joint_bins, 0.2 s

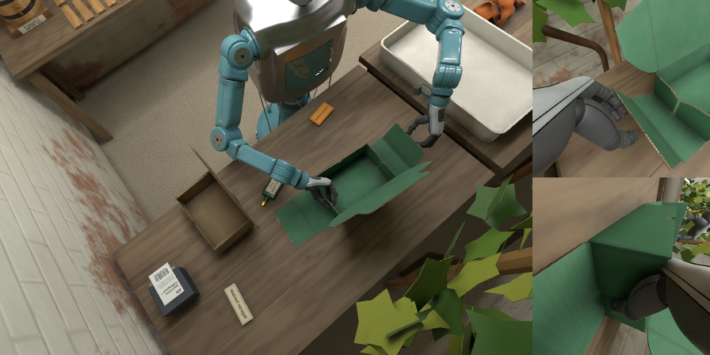R joints 39 35 -25 98 62 -53 -88, 621 -201 811, 76 -2 -64, -3 100 -6, 0, tips 12 37 124, 21 49 125, 2 49 125. L joints 80 48 -66 99 73 -62 53, 585 162 890, -17 -43 -89, -99 8 15, 30, tips 16 -24 124, 21 -70 125, 4 -69 125. Torso joints 211. Base. Camera 855 -440 1927, -36 8 -93, 48 87 -11

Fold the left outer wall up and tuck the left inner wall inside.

128 128 128 128 128 128 128 0 128 128 128 128 128 128 128 128 128 128 127 128 128 128 128 127 79 128 128 128 128 129 128 128 128 128 128 128 128 128
